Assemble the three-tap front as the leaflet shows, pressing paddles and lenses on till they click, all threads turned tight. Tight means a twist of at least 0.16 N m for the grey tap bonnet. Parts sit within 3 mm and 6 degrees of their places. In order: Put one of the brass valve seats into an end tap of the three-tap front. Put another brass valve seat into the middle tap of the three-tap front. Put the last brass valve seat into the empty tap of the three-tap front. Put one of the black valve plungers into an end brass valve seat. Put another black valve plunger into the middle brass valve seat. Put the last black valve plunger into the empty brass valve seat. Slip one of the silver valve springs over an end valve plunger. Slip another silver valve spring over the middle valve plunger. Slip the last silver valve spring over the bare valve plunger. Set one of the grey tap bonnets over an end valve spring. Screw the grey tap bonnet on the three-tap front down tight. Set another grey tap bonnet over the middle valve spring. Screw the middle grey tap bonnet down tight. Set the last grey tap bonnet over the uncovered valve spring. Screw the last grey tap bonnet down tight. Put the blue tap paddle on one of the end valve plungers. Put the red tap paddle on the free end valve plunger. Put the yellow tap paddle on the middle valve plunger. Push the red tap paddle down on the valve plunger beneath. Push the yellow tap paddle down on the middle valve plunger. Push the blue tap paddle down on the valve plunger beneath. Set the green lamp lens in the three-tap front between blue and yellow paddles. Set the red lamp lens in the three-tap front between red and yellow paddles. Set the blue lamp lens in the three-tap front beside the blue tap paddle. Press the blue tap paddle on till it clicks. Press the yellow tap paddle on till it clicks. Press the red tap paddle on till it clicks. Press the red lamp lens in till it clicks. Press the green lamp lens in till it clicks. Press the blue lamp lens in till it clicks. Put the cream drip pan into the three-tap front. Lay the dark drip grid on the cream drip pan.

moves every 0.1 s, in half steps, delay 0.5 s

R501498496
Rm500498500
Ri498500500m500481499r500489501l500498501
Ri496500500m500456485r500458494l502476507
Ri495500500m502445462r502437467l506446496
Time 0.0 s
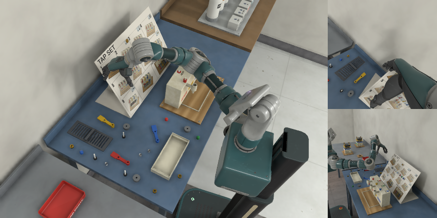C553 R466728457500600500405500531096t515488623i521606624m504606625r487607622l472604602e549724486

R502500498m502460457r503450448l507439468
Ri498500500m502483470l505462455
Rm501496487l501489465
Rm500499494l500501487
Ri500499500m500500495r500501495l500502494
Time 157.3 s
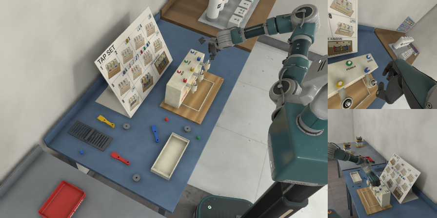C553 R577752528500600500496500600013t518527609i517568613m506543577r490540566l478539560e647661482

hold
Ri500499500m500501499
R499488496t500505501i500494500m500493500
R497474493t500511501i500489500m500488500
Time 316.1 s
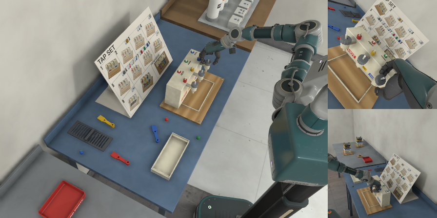C553 R578763528500600500400500507041t515519625i524575625m506574626r490540562l479539556e656681481

R503498495500388498500
R503498495500386498500
R503498495500406498500t500506500i500495500m500494500
R503500495500446498500
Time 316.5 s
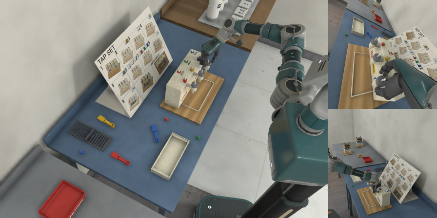C553 R577763527500600500423500436039t515520625i524574625m506574626r490540565l478539559e638686488

R507500495500480498500t500501500i500495500m500494500
R505500495500496498500i500495500m500494499
Ri500495500m500494499
R503500495500500498500i500495500m500499500
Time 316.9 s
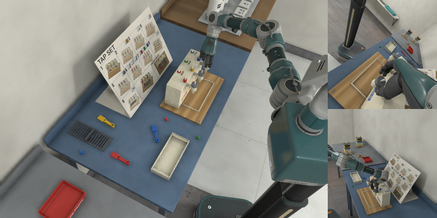C553 R577763527499600500484500401039t515520625i524573625m506574626r490540566l478539559e621686490

Ri500495500
R503498497500506500500t500503500i500499500m500499500
R503498497500528500500t502518496i499494498m499492497r500500499l500500499
R503500497502560500500t503532490i498487495m499485494r500500497l501500497
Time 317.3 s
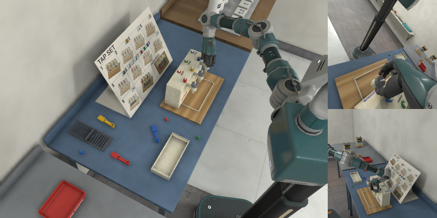C553 R577763527500600500508500400030t515521625i524566625m506566625r490540566l478539559e615687490

R501500496502586500500t504532489i498486494m499484493
R501500494500598500500t504533488i497484494m499483492r500500497
R501500496500602502500t504536486i497483493m499481491r500500497l500500498
R501500496500604502500t505539483i496481492m500479489r500500497l500500498
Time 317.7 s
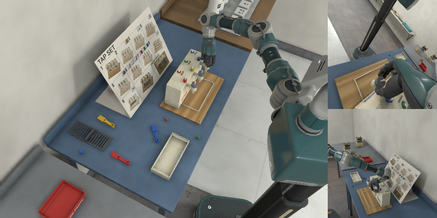C553 R577763527500600500507500400029t514520625i524563626m507566626r490540566l478539559e615687490

R501502496500604500500r500500497l500501498e598492473
R500502498500604500500r500500497l501501498
R502502498500602502500m496479490l500501498
R502502498500598502500t507540483r500501498l500501498
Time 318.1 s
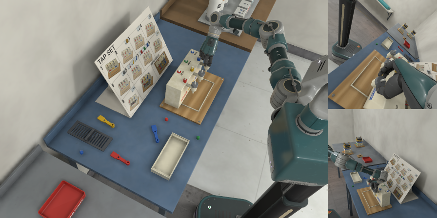C553 R577763527501600500446501416024t515525624i524562625m505565625r490540563l479539556e634685489

R502502498502586500500
R502502498502550500500
R502502498500518500500t504538484i499479492r499501499l500501499
hold
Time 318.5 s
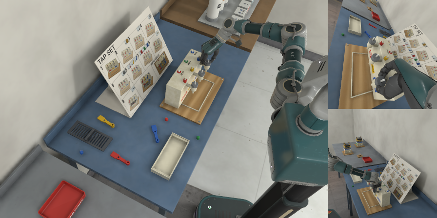C553 R576763527501600500406501467024t513524624i523562625m510564625r490540560l479540554e649683484

hold
R503500497502516500500t502538484i496481492r500501499
R504500499502532498500
R504500499502534498500
